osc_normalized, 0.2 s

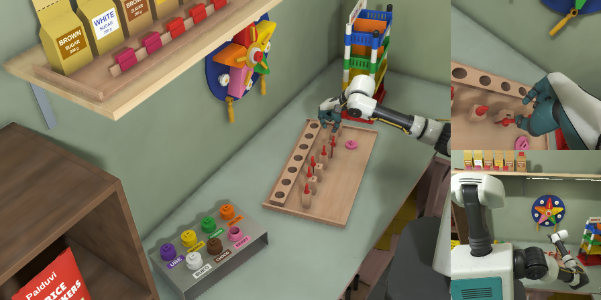R 493 -502 142, 0 -2 -100, 96 -30 1, 11, tips 15 28 125, 15 66 125, 7 43 74, -10 41 66, -21 39 59. Base. Camera 81 843 1250, 41 -65 -65, -89 -45 -10

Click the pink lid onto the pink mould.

[-0.058, -0.076, -0.047, -0.006, 0.009, 0.226, 0.77, 0.000, 0.000, 0.000, 0.000, 0.000, 0.000, 0.000, 0.000, 0.000, 0.000, 0.000, 0.000, 0.000, 0.000, 0.000, 0.000, 0.000, 0.000]
